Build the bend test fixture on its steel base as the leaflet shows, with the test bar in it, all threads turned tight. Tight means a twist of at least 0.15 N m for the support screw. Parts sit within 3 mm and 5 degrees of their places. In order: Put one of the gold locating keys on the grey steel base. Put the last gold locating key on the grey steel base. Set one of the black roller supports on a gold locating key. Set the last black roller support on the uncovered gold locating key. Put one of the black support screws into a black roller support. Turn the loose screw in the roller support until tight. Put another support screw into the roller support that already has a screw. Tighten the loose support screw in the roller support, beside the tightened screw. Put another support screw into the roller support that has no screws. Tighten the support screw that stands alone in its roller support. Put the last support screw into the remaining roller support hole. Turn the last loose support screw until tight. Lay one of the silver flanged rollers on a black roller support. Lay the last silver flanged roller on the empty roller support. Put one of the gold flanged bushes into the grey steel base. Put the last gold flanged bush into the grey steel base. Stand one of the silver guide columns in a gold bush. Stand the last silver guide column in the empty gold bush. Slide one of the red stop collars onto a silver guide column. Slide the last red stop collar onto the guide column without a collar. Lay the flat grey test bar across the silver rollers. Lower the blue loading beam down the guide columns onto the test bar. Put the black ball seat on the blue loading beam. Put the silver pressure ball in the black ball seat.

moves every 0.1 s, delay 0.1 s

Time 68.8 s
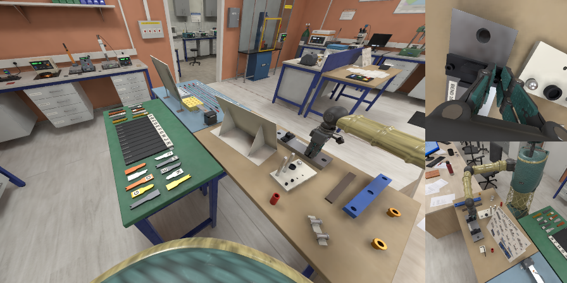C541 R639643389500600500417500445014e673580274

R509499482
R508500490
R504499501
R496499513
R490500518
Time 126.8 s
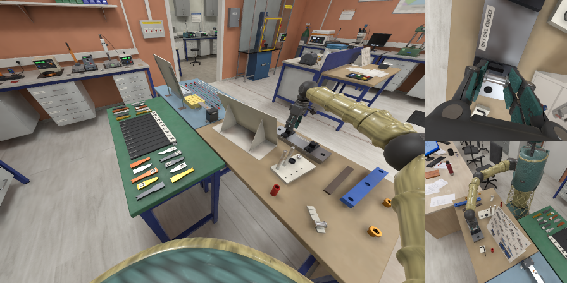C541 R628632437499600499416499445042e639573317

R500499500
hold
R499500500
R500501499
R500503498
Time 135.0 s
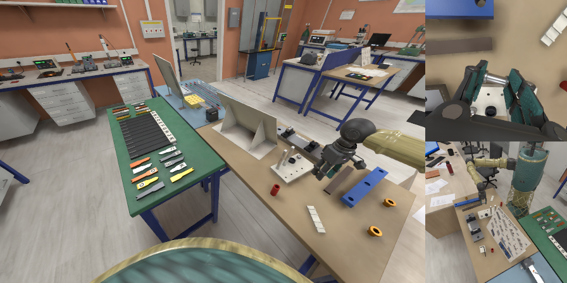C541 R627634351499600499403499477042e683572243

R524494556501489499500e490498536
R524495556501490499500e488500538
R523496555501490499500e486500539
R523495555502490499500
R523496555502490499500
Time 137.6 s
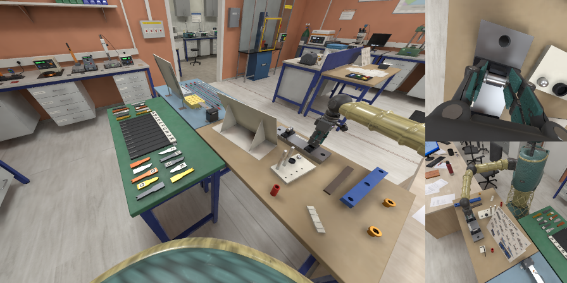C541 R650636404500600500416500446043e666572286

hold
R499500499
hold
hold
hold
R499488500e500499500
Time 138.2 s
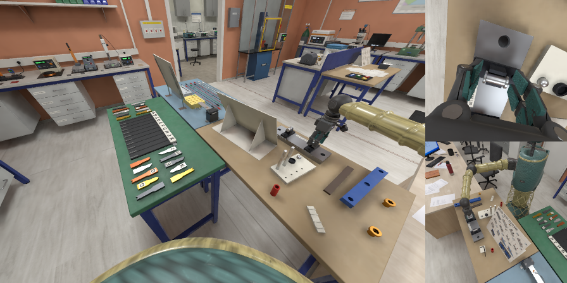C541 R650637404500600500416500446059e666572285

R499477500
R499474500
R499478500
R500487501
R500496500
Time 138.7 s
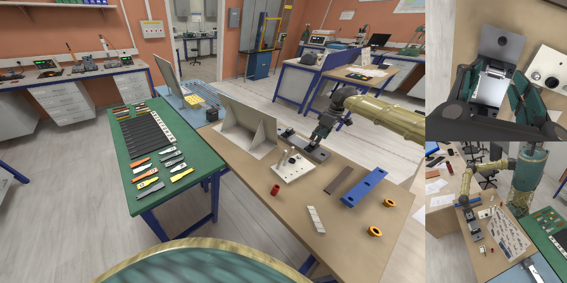C541 R650627404500600500416500446059e666569285

hold
hold
hold
B508500496
B522500491
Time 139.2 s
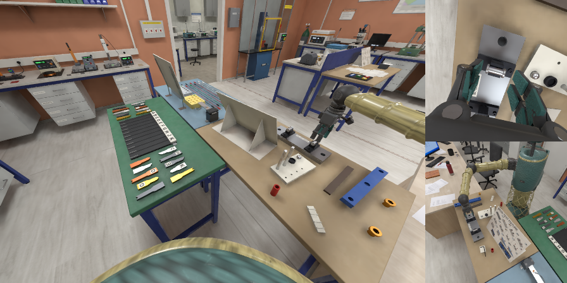C541 R650625404500600500416500446059e667569286

B535500485
B543499481
B546499480
B544499482
B536499485
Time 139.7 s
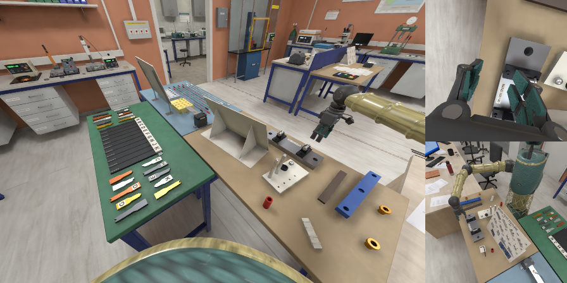C541 R650626404500600500416500446059e666568285

B524500491
hold
hold
hold
hold
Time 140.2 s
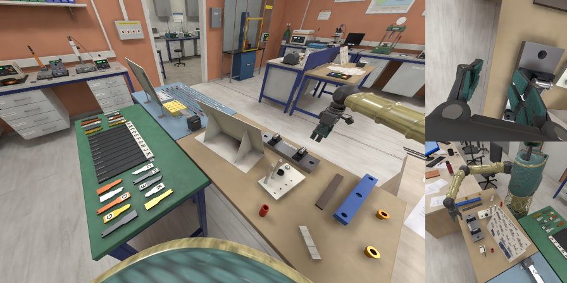C541 R650625404500600500416500446059e666568286

hold
hold
hold
hold
hold
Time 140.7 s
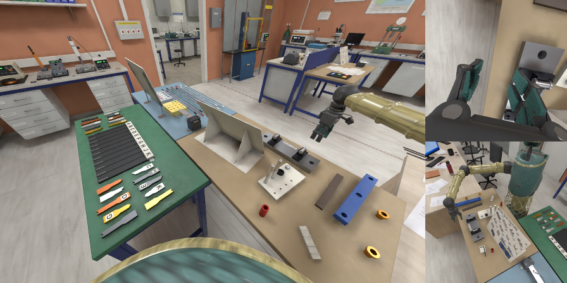C541 R650626404500600500416500446059e666568285

hold
R503498485
R508497468
R513497453
R515499445500501500500
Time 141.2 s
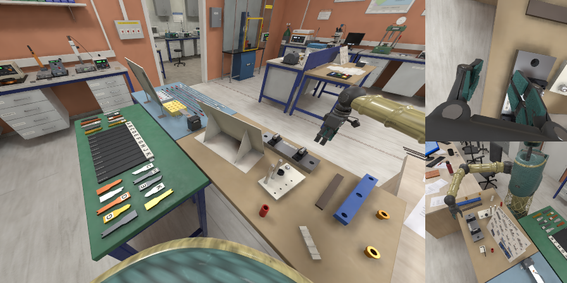C541 R653625392500600500416500446059e672568274

R515501441
R515501441e521507442
R516502440499501501500e518509442
R516504440e515509441
R515506442
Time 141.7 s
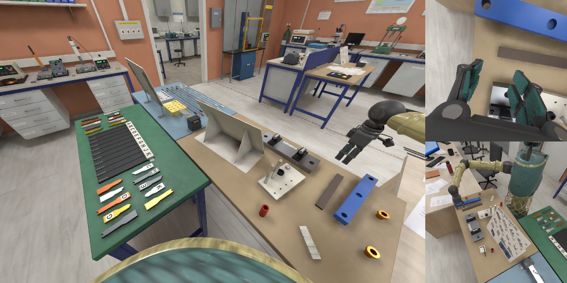C541 R662627360500600501415501448059e683571242

R515508441
R515509441
R515510442500501501500
R515512442
R515513442499501500500
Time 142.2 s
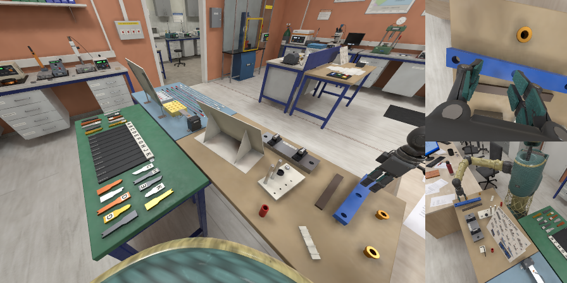C541 R670632331500600501414501449059e686575215

R515515443
R514515446
R512513456
R508510468499501500500
R503505484
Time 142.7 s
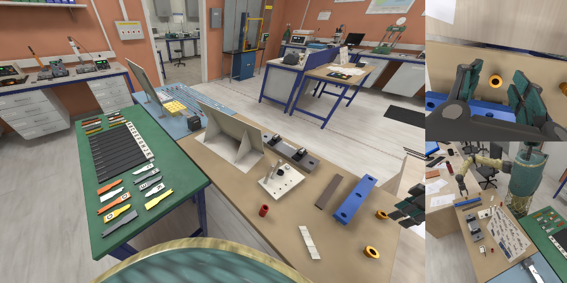C541 R677640304500600501414500449059e682581185

hold
hold
R499499501
hold
hold
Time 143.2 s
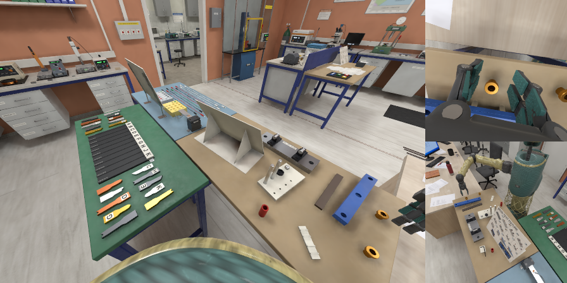C541 R678640301500600500413500450059e681582181

R495503508500500500491
R490506516
R487509520
R487511519
R490514512
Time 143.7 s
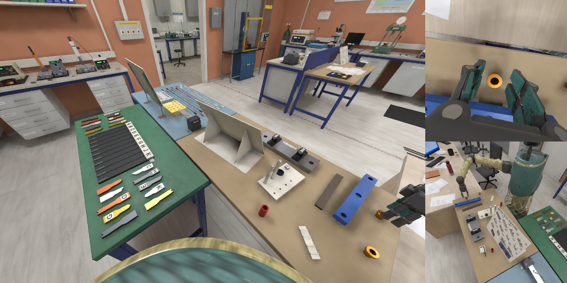C541 R674644308500600500413500450050e682581187

R495515505
R499510501
hold
hold
hold
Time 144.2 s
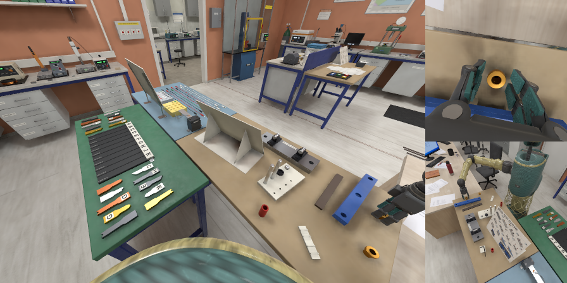C541 R672649310500600500413500450050e683581191

hold
hold
R499500500500500500460
R499500500500500500460
R499499500500500500460
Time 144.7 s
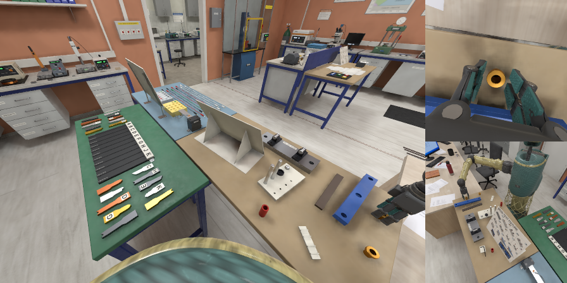C541 R672649310500600500414500450038e683581191

R499499500500500500468
hold
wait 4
R498486503
R495472508
R489464517e504495518
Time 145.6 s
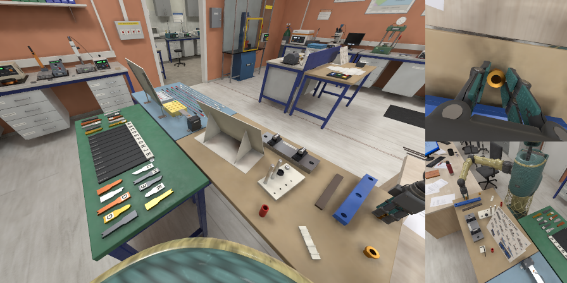C541 R672645311500600500413500450031e683580192

R484464528e505493530
R478475537e506493541
R475488543e504490549
R473498546e503492550
R473500549e500492554
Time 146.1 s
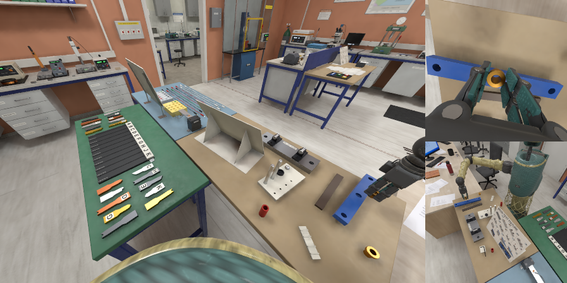C541 R663632326500600500414500450031e686577209

R472503549e498493553
R471503549e495495555
R471505548
R471506548
R472506548
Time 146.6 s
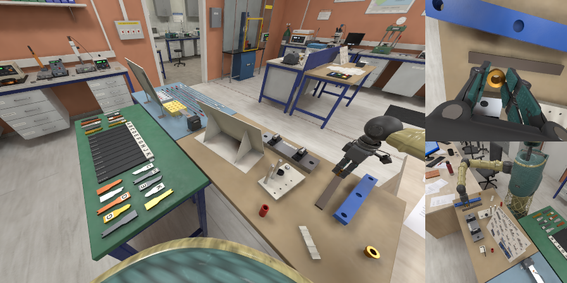C541 R648634354500600499413500450031e684573240

R474506545
R479508536
R485509525
R493506513
hold
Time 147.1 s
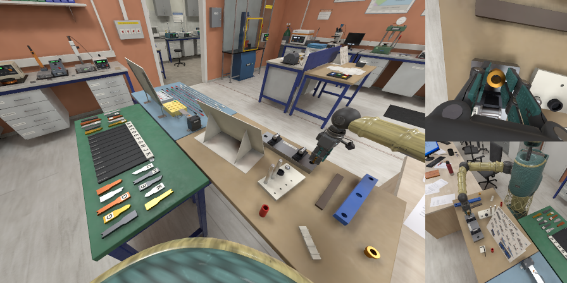C541 R636638375500600499414500450031e677572263

hold
R499499499
hold
R499501500
R499502500
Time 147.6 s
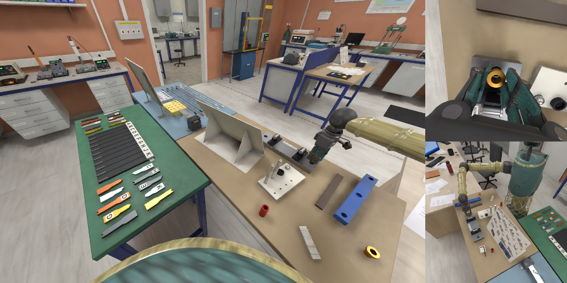C541 R635639376500600500414500450031e677572264

R499503500
R499503500e501505498
R500502500
R500502500
R499501500
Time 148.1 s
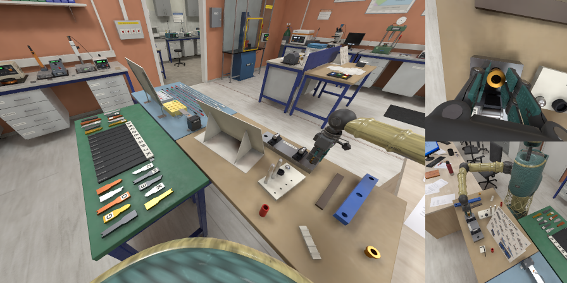C541 R635640376500600500414500450031e677573264

hold
R499500500
R500501500
R500502500
R499502500
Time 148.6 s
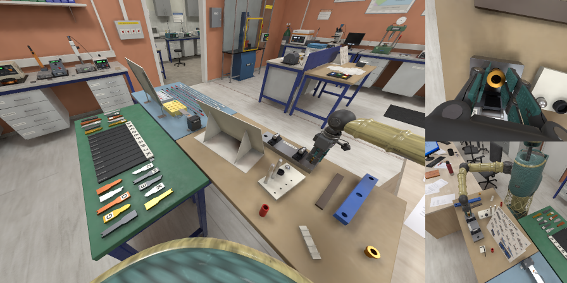C541 R635641376500600500414500450031e677573264

R499502500
R499503500
R499505500
R499505500
R500504500
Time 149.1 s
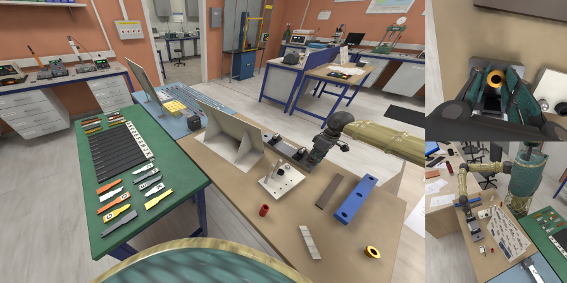C541 R635643376500600500414500450031e677574264

R500504500
hold
R499499500
hold
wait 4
R500499500500500500519
